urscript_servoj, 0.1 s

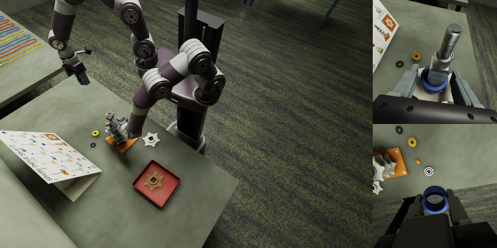R joints 38 9 25 109 1 37 -37, 325 -395 314, 0 1 -100, -3 -100 -1, 47. L joints -27 31 70 55 -83 -48 -151, 390 -165 174, -2 -82 -57, -100 2 0, 63. Torso joints 802. Base. Camera 585 408 1001, -45 -27 -85, -57 82 4
servoj([0.6653, 0.1597, 0.4348, 1.8978, 0.0115, 0.6490, -0.6463]) # right
rq_move(129) # right
servoj([-0.4708, 0.5469, 1.2233, 0.9522, -1.4409, -0.8447, -2.6296]) # left
rq_move(85) # left
set_torso([0.802])
set_base([0.000, 0.000, 0.0000])

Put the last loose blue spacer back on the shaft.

rq_move(155) # right
servoj([-0.4606, 0.5260, 1.2267, 0.9689, -1.4511, -0.8491, -2.6279]) # left
